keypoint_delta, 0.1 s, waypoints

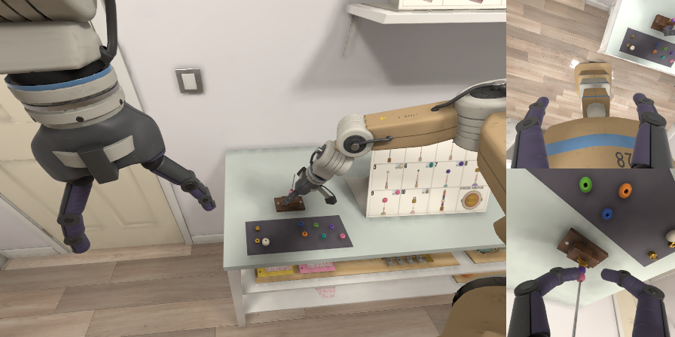R 129 535 448, -25 93 28, -74 0 -67, 28, tips 0 -23 130, 0 22 131. L -129 224 150, 0 100 0, 92 0 40, 126, tips 0 75 146, 0 -74 147. Base. Camera 607, 0 67 74, 100 0 0

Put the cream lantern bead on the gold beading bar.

R462497447495500496502500501t500500500i500500500 L500500500499500501499500501 B500500500
